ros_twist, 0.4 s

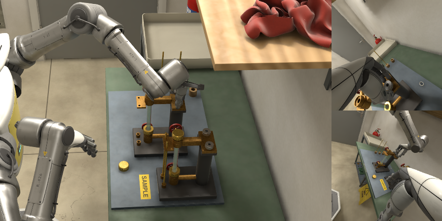R 313 -261 297, 0 0 -100, 79 61 0, 104, tips 9 -10 133, 25 112 135, 7 113 135, -11 113 131. L 683 14 257, 0 0 -100, -28 -96 0, 30, tips 15 -27 134, 26 -74 135, 6 -74 135, -11 -44 71. Base. Camera 386 -1308 1472, 14 72 -68, 99 -14 5

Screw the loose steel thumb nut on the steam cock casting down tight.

right_twist: {linear: {x: 0.000, y: 0.000, z: 0.000}, angular: {x: 0.00, y: 0.00, z: 0.00}}
right_gripper: {position: 0.104}
right_thumb: {thumb_x: 0.000, thumb_y: 0.000, thumb_z: 0.000}
right_index: {index_x: 0.000, index_y: 0.000, index_z: 0.000}
right_middle: {middle_x: 0.000, middle_y: 0.000, middle_z: 0.000}
right_ring: {ring_x: 0.000, ring_y: 0.000, ring_z: 0.000}
left_twist: {linear: {x: 0.000, y: 0.000, z: 0.000}, angular: {x: 0.00, y: 0.00, z: 0.00}}
left_gripper: {position: 0.019}
left_thumb: {thumb_x: 0.001, thumb_y: -0.003, thumb_z: 0.000}
left_index: {index_x: 0.000, index_y: 0.012, index_z: 0.000}
left_middle: {middle_x: 0.001, middle_y: 0.014, middle_z: 0.000}
left_ring: {ring_x: 0.000, ring_y: 0.000, ring_z: 0.000}
cmd_vel: {linear: {x: 0.000, y: 0.000}, angular: {z: 0.000}}
